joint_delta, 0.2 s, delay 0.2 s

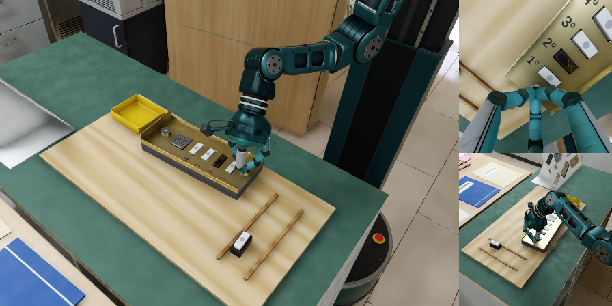R joints 22 11 88 27 -68 136, 487 -111 919, 1 0 -100, -95 -32 -1, 3, tips 0 -9 151, 8 5 151, -9 5 151. Torso joints 836. Base. Camera 1027 234 1591, -58 -42 -70, -62 78 4

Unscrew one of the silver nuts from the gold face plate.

R535602331634241027506t500497502i503501502m499501502 T499 B500500500
